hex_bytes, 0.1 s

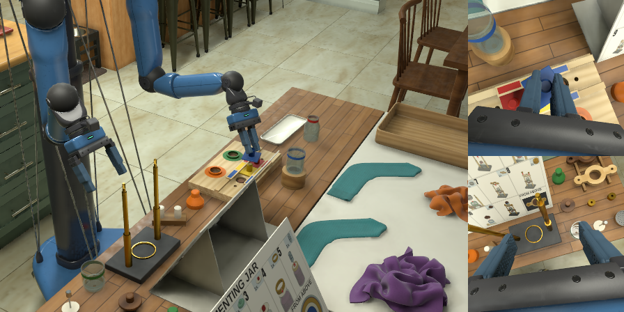R -282 858 1247, 48 80 -36, -60 0 -80, 94. L 104 1005 1659, 33 79 -51, -84 0 -54, 19. Base. Camera 1133, 2 53 85, 100 -4 0

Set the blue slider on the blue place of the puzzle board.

8008008008008008000008338FF8987B080D86EDCD800800800
